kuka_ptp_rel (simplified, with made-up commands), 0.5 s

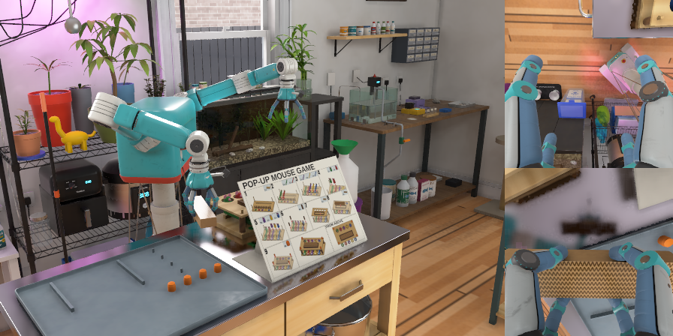R joints 37 121 -54 114 -68 68 -64, 288 -554 1057, -1 0 -100, -33 -94 0, 69, tips 0 -41 123, 39 0 123, 0 41 123, -40 0 123. L joints 107 29 -70 52 -78 106 -42, 541 94 1226, 0 0 -100, 0 -100 0, 126, tips 0 73 123, 73 0 123, 0 -73 123, -73 0 123. Torso joints 508. Base. Camera 601 -1956 1625, -10 95 -29, 100 10 -2

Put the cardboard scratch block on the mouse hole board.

R: PTP_REL {A1 2.25, A2 -10.22, A3 9.17, A4 0.56, A5 -5.26, A6 9.85, A7 31.97}
R: GRIP(54.2)
